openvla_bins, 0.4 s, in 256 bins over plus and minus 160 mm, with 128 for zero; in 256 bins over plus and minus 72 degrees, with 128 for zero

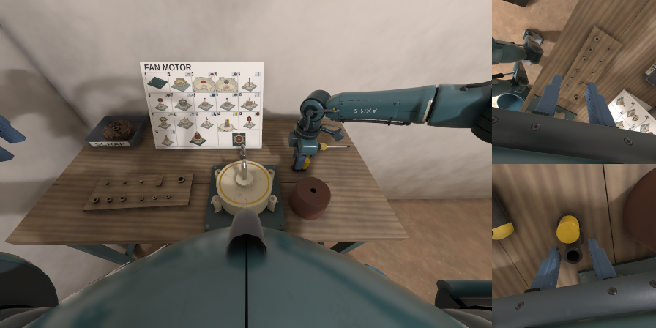R 176 -12 595, 0 64 77, -3 77 -64, 40. L -389 -31 281, 0 64 77, -34 -72 60, 35. Base. Head 0 50. Camera 493, 0 -64 -77

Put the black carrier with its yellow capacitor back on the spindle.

128 128 128 128 128 128 0 128 128 128 128 128 128 81 128 128 128 128 128
